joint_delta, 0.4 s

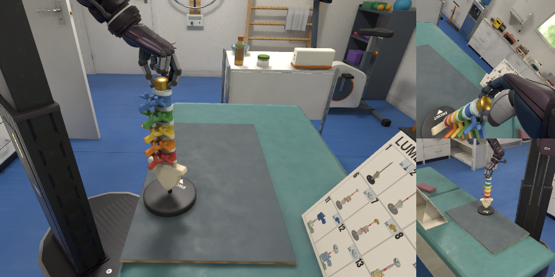R joints 14 100 -121 131 135 71 -14, 66 -421 336, 0 -1 -100, 69 -72 1, 18, tips 6 25 103, 22 53 105, 4 58 106, -8 36 47, -18 35 43. Torso joints 906. Base. Camera -249 -854 525, 62 58 -53, 69 -72 2

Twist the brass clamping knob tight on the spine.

R500502501506507497499505t499497500i500504500m501503500r500500500l500500500 B500500500
